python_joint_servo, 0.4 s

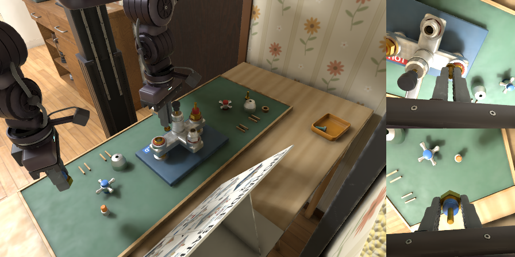R joints 100 51 -126 91 -61 6 -127, 494 -325 159, 0 0 -100, 97 -23 0, 29. L joints 88 -1 -109 71 -71 3 4, 482 -49 163, 0 0 -100, 37 -93 0, 6. Torso joints 837. Base. Camera 934 -298 580, -60 45 -66, 62 78 -4
right.servo_j([1.743, 0.896, -2.207, 1.586, -1.066, 0.099, -2.225])
right.gripper.move(0.029)
left.servo_j([1.529, -0.012, -1.899, 1.246, -1.245, 0.059, 0.078])
left.gripper.move(0.006)
torso.move(0.837)
base.move(0.000, 0.000, 0.000)

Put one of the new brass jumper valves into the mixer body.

right.servo_j([1.743, 0.895, -2.206, 1.586, -1.068, 0.099, -2.224])
right.gripper.move(0.001)
left.servo_j([1.472, -0.084, -1.915, 1.195, -1.218, 0.026, 0.105])
left.gripper.move(0.000)
